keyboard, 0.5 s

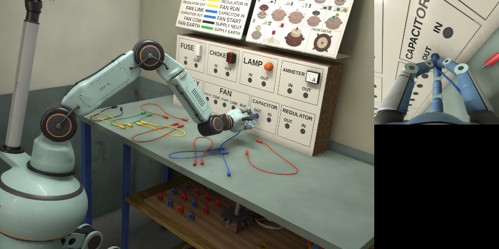R 301 543 1656, 71 7 70, -10 99 1, 0, tips 0 -7 147, 6 5 147, -6 6 147. Base. Camera 630, 2 34 94, 100 -7 0

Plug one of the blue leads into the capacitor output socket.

> d1 z26 thumb 0 -25 5 index 25 15 8 middle -24 14 8
